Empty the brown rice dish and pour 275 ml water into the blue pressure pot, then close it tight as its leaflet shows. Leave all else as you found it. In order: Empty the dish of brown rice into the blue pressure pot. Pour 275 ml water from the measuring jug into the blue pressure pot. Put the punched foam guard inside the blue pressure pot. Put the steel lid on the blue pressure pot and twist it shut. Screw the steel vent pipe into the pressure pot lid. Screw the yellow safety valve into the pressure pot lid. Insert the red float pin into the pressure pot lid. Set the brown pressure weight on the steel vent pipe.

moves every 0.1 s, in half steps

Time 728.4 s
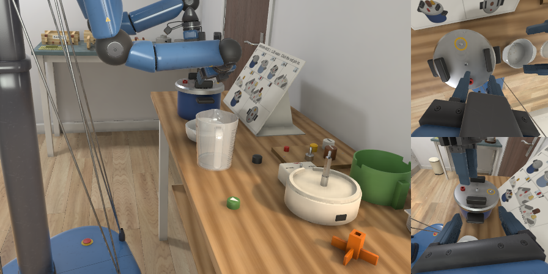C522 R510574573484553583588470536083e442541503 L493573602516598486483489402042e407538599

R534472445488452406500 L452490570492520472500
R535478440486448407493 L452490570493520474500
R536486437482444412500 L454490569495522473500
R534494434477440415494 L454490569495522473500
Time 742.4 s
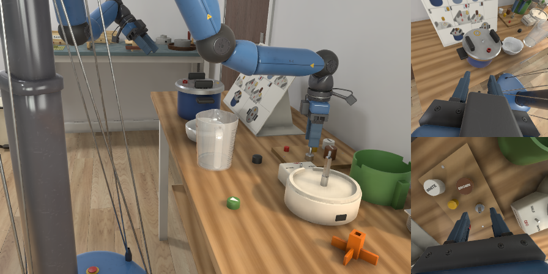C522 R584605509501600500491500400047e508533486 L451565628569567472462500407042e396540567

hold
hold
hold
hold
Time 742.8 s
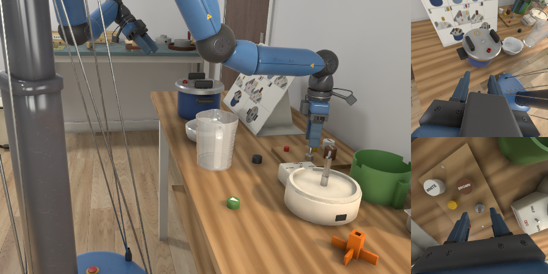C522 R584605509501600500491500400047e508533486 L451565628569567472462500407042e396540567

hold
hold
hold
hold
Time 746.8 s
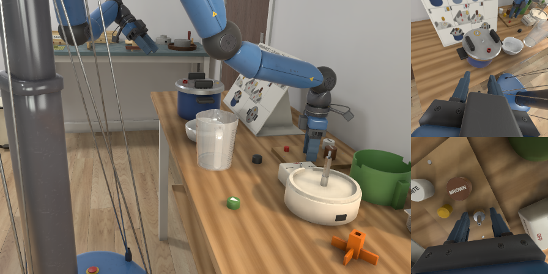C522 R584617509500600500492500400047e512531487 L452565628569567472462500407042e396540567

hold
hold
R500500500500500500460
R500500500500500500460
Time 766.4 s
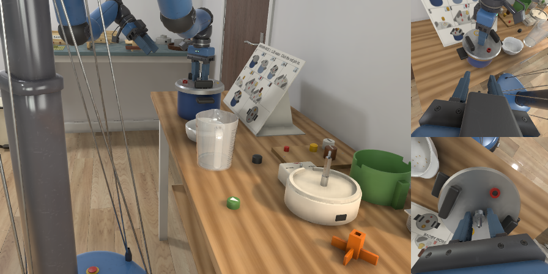C522 R499588609500600500413500550034e482522531 L451565628569567472462500407042e396540567

R500500500500394500500
R499500498500392500500
R499500498499392498500
R500500500499392498500
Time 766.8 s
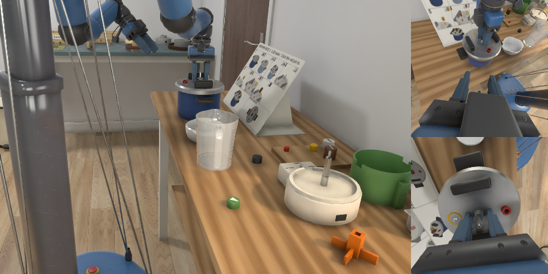C522 R499588609500600500404500471034e482522531 L451565628569567472462500407042e396540567

R500500500498392501500
R500498500500392500500
R500498500500392500500
R500500500500394500500
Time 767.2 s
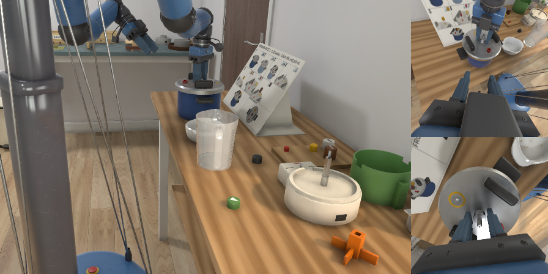C522 R499588609500600500457500410034e482522531 L451565628569567472462500407042e396540567

R500500500500392500500
R499500498499392498500
R499500498499392498500
R500498500500392500500
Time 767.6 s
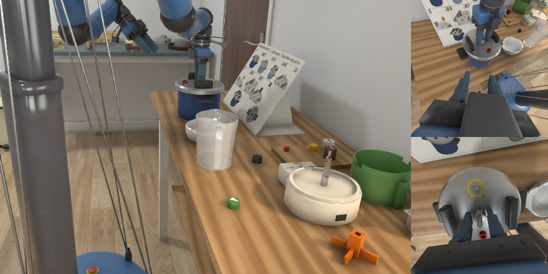C522 R499588609500600500536500407034e482522531 L451565628569567472462500407042e396540567

R500500500500392500500
R500500500500400500500
R500500500500438500500
R500498500500478500500
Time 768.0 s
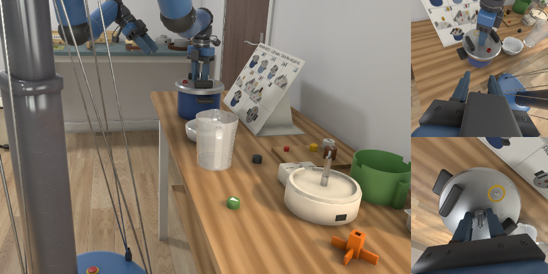C522 R499588609500600500587500450034e482522531 L451565628569567472462500407042e396540567

hold
R500500500500502500465
hold
R501498497500500500500
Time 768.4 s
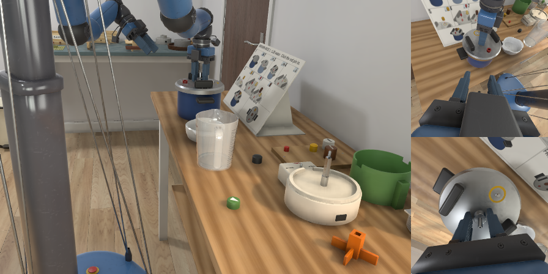C522 R499588609500600500587500451034e482521531 L451565628569567472462500407042e396540567

hold
R500500500
hold
R500500500500508500500
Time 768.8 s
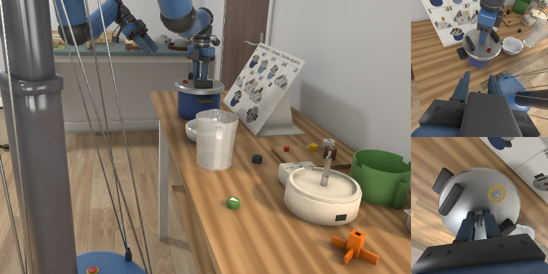C522 R499588609500600500587500451025e482522531 L451565628569567472462500407042e396540567

R500500500500546500500
R500500500500586500500
R500500500500604500500
R500500500500608500500
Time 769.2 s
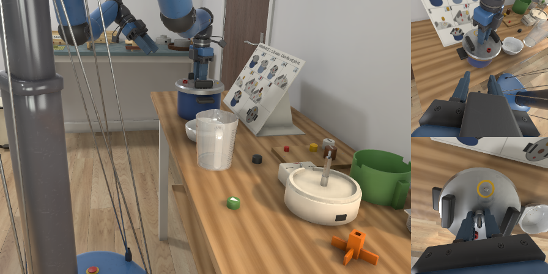C522 R499588609500600500549499413025e482521531 L451565628569567472462500407042e396540567

R498500501502608499500
R498500501502608499500
R498500501501608502500
R498500501503606501500
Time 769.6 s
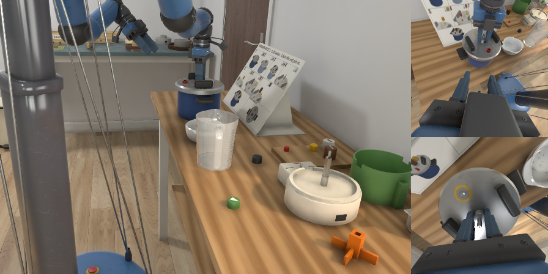C522 R499588609500600499469500405025e482521531 L452565628569567472462500407042e396540567

R498500501502606499500
R498500501500608500500
R498500501502608499500
R498500501502600499500
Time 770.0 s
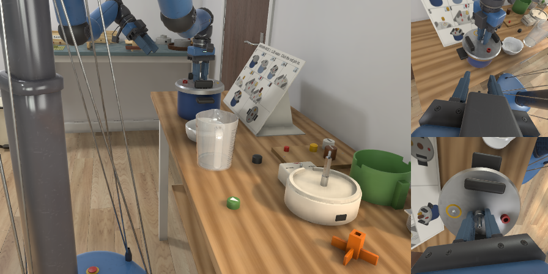C522 R499588609500600500410500457025e482521531 L452565628569567472462500407042e396540567

R498500501502562499500
R499500503502522499500
hold
hold
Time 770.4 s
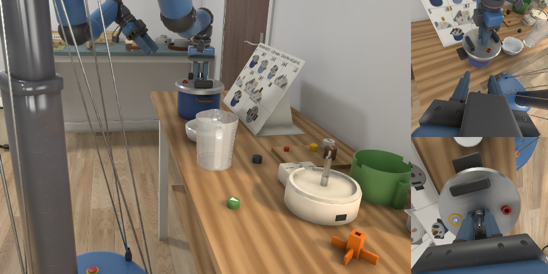C522 R499588609500600500401500484025e482521531 L451565628569567472462501407042e396540567

R499500503502544499500
R499500503502590499500
R499500503502606499500
R501500502502608499500
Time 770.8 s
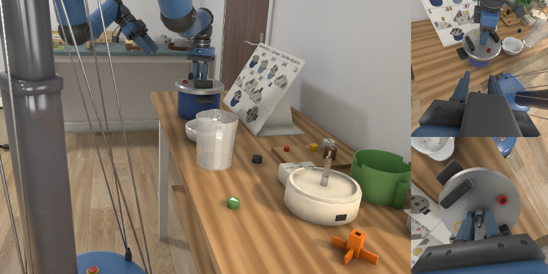C522 R499588609500600499407500537025e482521531 L451565628569567472462500407042e396540567

R501500502502608499500
R501500502502608499500
R501500502502608499500
R501500502502608499500
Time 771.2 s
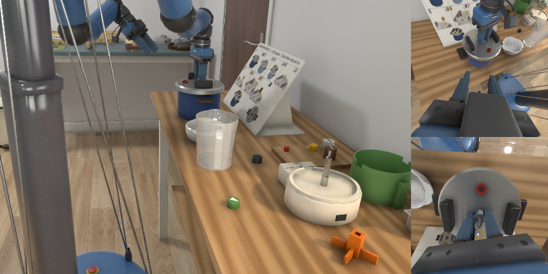C522 R499588609500600500464500593025e482522531 L451565628569567472462500407042e396540567

R501500502502608499500
R500500500500608500500
R500500500500608500500
R500500500502608499500
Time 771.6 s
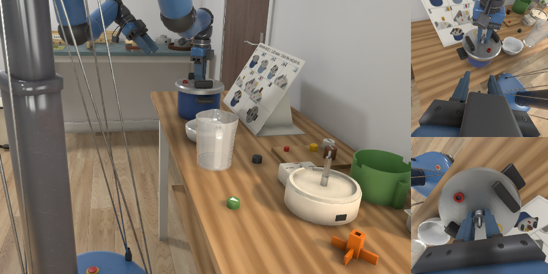C522 R499588609500600500544500590025e482521531 L451565628569567472462500407042e396540567

R500500500502608499500
R500500500500608500500
R500500500500608500500
R500500500502600499510
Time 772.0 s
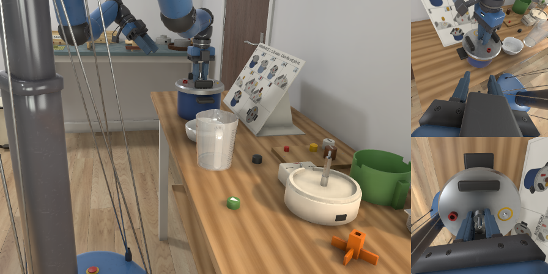C522 R499588609500600500596500529025e482521531 L451565628569567472462500407042e396540567

R500500500500562500509
R500500500500522500500
hold
hold
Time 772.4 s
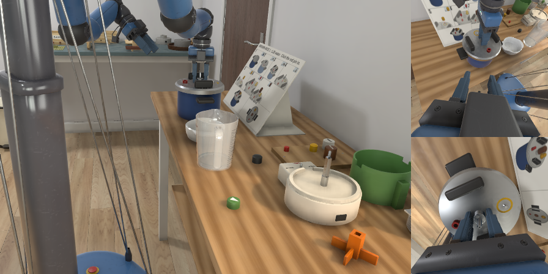C522 R499588609500600500600500501034e482522531 L451565628569567472462500407042e396540567

hold
R500500500500492500500
R500498500500454500500
R500498500500414500500
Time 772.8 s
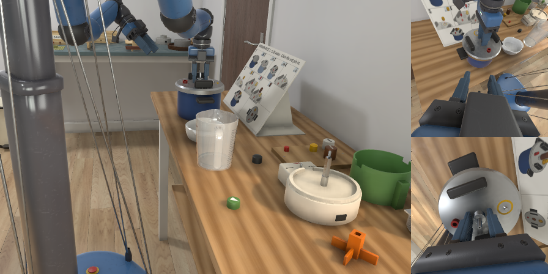C522 R499588609500600500599500516034e482522531 L451565628569567472462500407042e396540567

R499500498500396500500
R499500498500392500500
R500500500500392500500
R500498500500392500500
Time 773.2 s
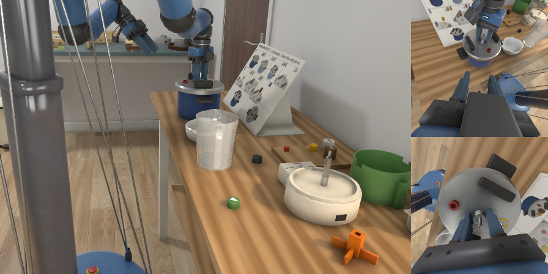C522 R499588609500600500556500583034e482522531 L451565628569567472462500407042e396540567

R500498500500392500500
R500500500499392498500
R500500500499392498500
R499500498500394500500
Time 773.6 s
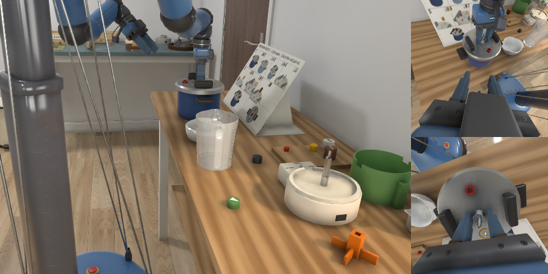C522 R499588609501600500478500597034e482521531 L451565628569567472462500407042e396540567

R499500498500394500500
R502500499500392500500
R500498500500392500500
R500498500500392500500
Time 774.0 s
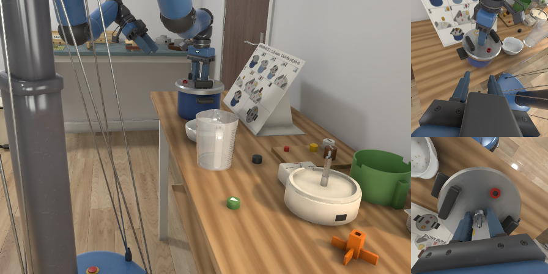C522 R499588609500600500414500550034e482522531 L451565628569567472462500407042e396540567

R500500500499392498500
R500500500499392498500
R500498500500392500500
R500498500498392501500
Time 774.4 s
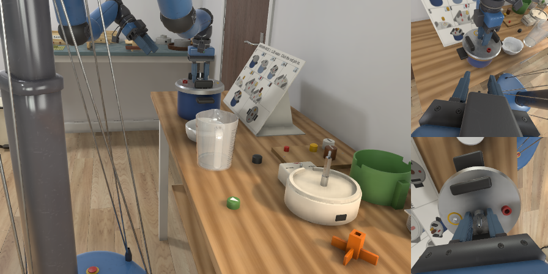C522 R499588609500600500404500471034e482522531 L451565628569567472462500407042e396540567

R500500500499392498500
R500500500500392500500
R499500498500392500500
R500498500500392500500
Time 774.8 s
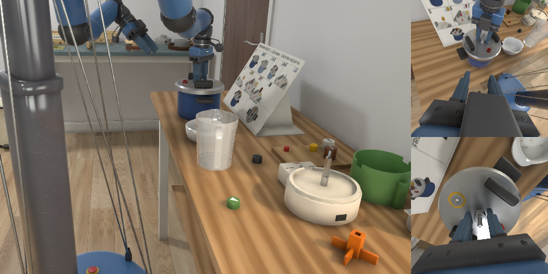C522 R499588609500600500456500410034e482522531 L451565628569567472462500407042e396540567

R499500498500392500500
R500500500500392500500
R500500500499392498500
R500498500499392498500
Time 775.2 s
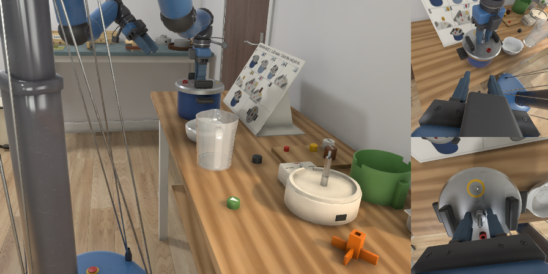C522 R499588609500600500537500407034e482521531 L451565628569567472462500407042e396540567

R499500498500394500500
R499500498500400500500
R502500499500438500500
R500498500500478500500
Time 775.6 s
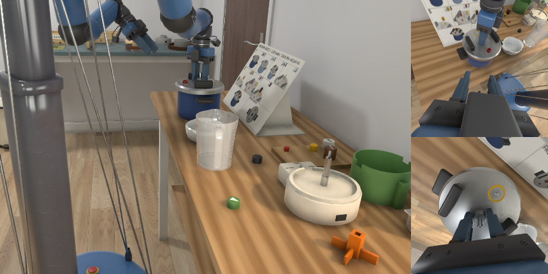C522 R499588609500600500587500450034e482522531 L451565628569567472462500407042e396540567

hold
R500500500500500500466
hold
hold
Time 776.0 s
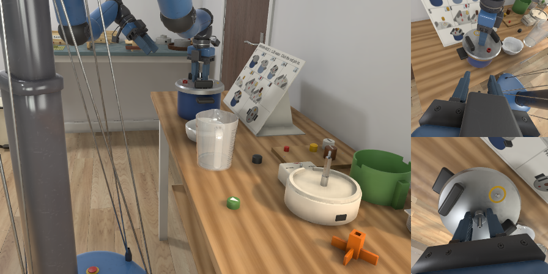C522 R499588609500600500588500452034e482522531 L451565628569567472462500407042e396540567

hold
hold
hold
R500498500500508500500
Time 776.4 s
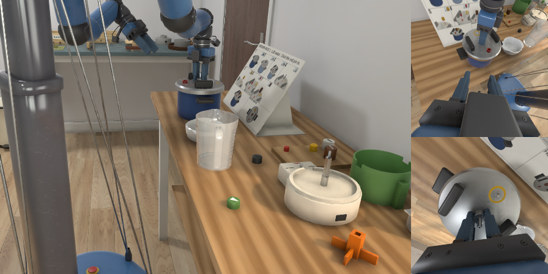C522 R499588609500600500588500452025e482522531 L451565628569567472462500407042e396540567

R500498500500546500500
R500498500500588500500
R500498500500604500500
R500498500500606500500
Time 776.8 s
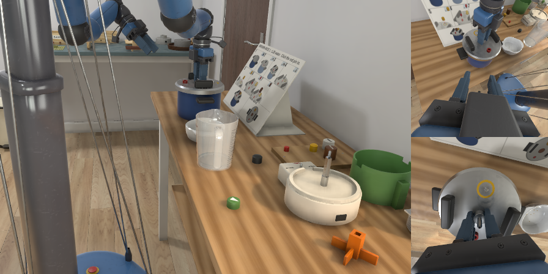C522 R499588609500600500549500413025e482521531 L451565628569567472462500407042e396540567

R498498501502608499500
R498500501502608499500
R498500501501608502500
R498498501503608501500
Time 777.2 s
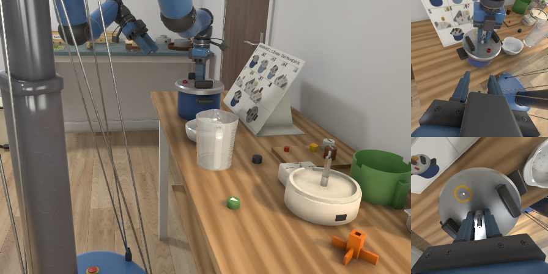C522 R499588609500600499470500405025e482521531 L452565628569567472462500407042e396540567

R498500501502608499500
R498500501500608500500
R498500501502608499500
R498500501502608499500
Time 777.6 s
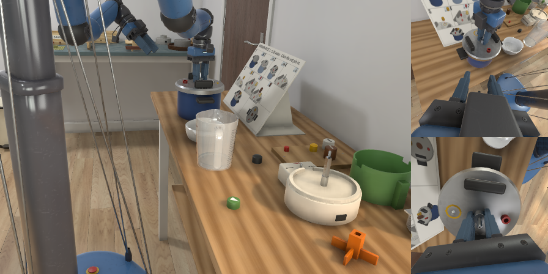C522 R499588609500600500410500457025e482522531 L452565628569567472462500407042e396540567

R498500501502608499500
R499500503502608499500
R499500503502608499500
R499500503502608499500
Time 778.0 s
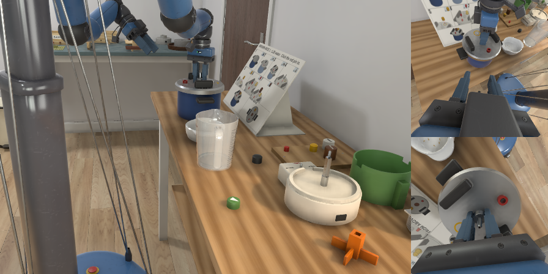C522 R499588609500600500407500537025e482521531 L451565628569567472462501407042e396540567

R501500502502608499500
R501500502500608500500
R501500502500608500500
R501500502502608499500
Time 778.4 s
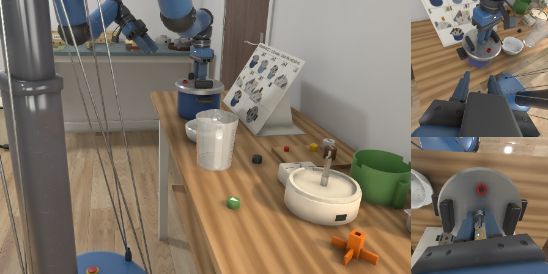C522 R499588609500600500464500593025e482521531 L451565628569567472462501407042e396540567

R501500502502608499500
R501500502502608499500
R500500500502608499500
R500500500502600499500
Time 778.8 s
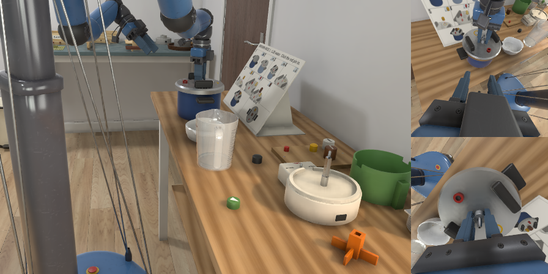C522 R499588609500600500544500590025e482521531 L451565628569567472462500407042e396540567

R500498500500562500500
R500498500500522500500
hold
hold
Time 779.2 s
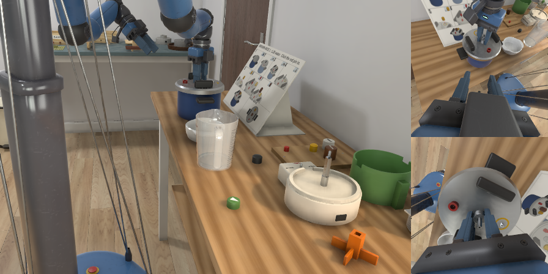C522 R499588609500600500567500574025e482521531 L451565628569567472462500407042e396540567

hold
hold
hold
hold
